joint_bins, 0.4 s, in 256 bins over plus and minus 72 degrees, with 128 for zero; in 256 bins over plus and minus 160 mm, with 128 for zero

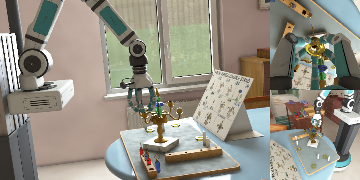R joints -2 18 126 2 34 -76, 481 22 222, 3 2 -100, 24 97 3, 43, tips 0 -29 147, 28 -9 146, 18 24 146, -17 24 146, -28 -9 146. Torso joints 707. Base. Camera 434 -1369 543, 1 99 -17, 100 -3 -9

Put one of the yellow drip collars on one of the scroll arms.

128 130 128 126 126 130 46 128 128 128 128 128 128 128 128 128 128 128 128 128 128 128 128 128 128 128
